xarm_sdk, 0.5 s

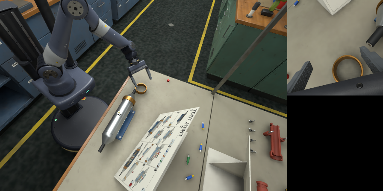R 449 331 95, 71 -17 -69, -33 -94 -11, 98. Base. Camera 754 -156 785, -29 48 -83, 79 60 8
arm.set_servo_cartesian([448.8, 330.9, 95.0, -170.5, -45.7, -26.4])
arm.set_gripper_position(761)
base.move(0.0, 0.0, 0.0)

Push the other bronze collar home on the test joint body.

arm.set_servo_cartesian([441.3, 322.3, 73.0, -180.5, -45.3, -14.4])
base.move(0.0, 0.1, 0.0)
